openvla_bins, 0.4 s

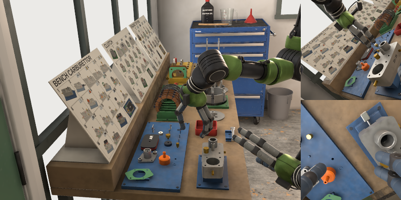R 142 95 1068, 7 93 37, 76 20 -62, 66, tips 0 -43 146, 12 41 147, -12 40 147. L 261 127 842, -57 -33 75, 55 53 64, 126, tips 0 75 145, 12 -74 147, -12 -74 147. Base. Camera 608, -6 -93 -37

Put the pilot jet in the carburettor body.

123 131 138 127 110 121 64 128 139 128 128 117 128 128 117 128 128 128 128 128 128 128 255 128 128 128 128 128 128 128 128 128 128 128 128
